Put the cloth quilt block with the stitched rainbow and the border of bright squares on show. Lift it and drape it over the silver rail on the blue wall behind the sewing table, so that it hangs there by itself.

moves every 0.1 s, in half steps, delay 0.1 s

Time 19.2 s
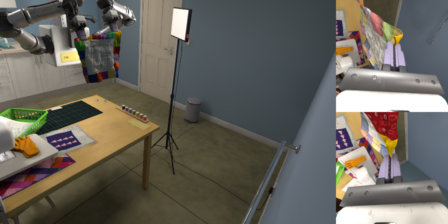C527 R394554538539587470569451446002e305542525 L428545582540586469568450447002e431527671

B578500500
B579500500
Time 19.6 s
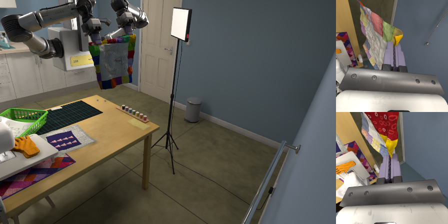C527 R420554518539587470569451446002e330542505 L453545561540586469568450447002e457527651

B581500499
B581500500
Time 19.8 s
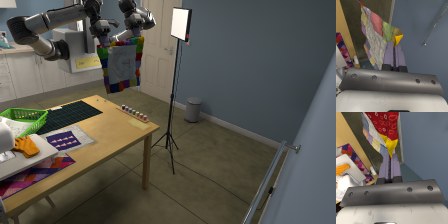C527 R436554505539587470568451446002e350542489 L470545549540586469568450447002e477527636

B580501500
B579501500
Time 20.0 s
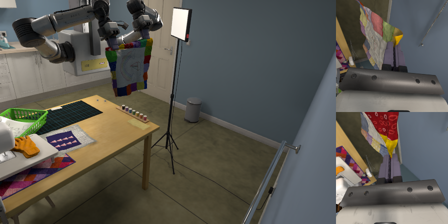C527 R450554494539587470568451446002e363542479 L483545538540586469568450447002e490527625

B579500499
B578500499
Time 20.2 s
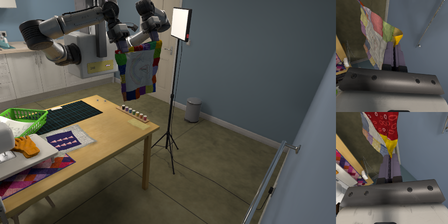C527 R459554487539587470568451446002e369542474 L493545531540586469568450447002e497527620

B577501500
B577501500
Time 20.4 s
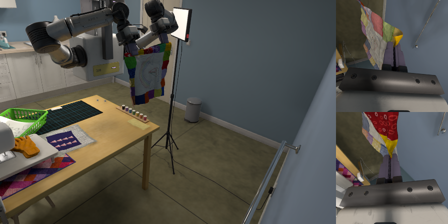C527 R475554474539587470568451446002e388542459 L509545518539586469568450446002e516527605

B576501500
B574501499
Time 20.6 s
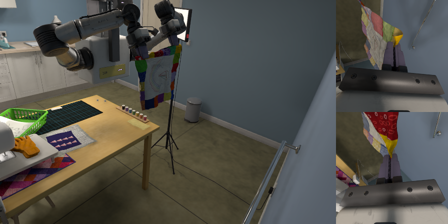C527 R485554467539587470568451446002e395542454 L518545510540586469568450446002e522527600

B572501499
B570500500
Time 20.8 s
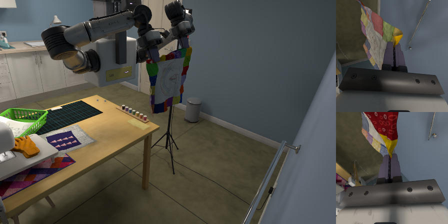C527 R497554457539587470568451446002e407542444 L531545501540586469568450446002e535527590

B569500500
B567501500
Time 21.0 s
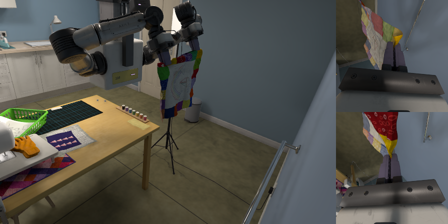C527 R511554445539587470568451446002e424542430 L545545489539586469568450446002e552527577

B565501499
B562501500
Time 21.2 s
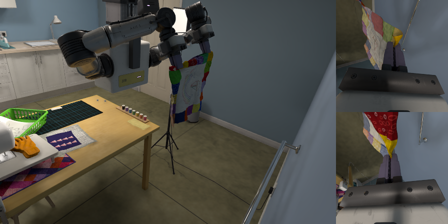C527 R522554437539587470568451446002e435542422 L556545481540586469568450446002e563527568

B560501500
B558501500
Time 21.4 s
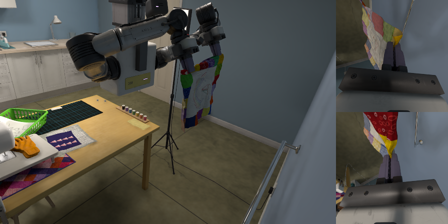C527 R530554431539587470568451446002e440542418 L563545474539586469568450446002e568527564

B555500499
B552500499
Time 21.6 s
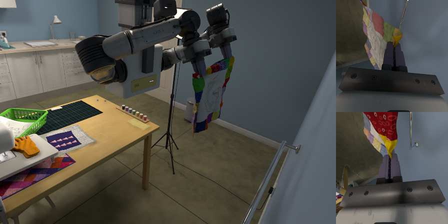C527 R539554423539587470568451446002e450542411 L573545467539586469568450446002e577527557

B550501500
B547501500
